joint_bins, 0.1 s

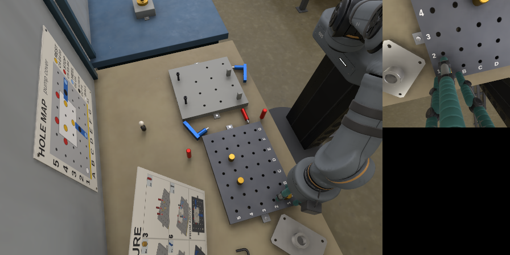R joints -33 -20 51 90 -12 46 11, 444 418 902, 0 -1 -100, 50 -87 0, 42. Torso joints 824. Base. Camera 734 485 1606, -9 -47 -88, -96 26 -4

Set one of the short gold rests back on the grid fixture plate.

128 128 128 128 128 128 128 4 128 128 128 128
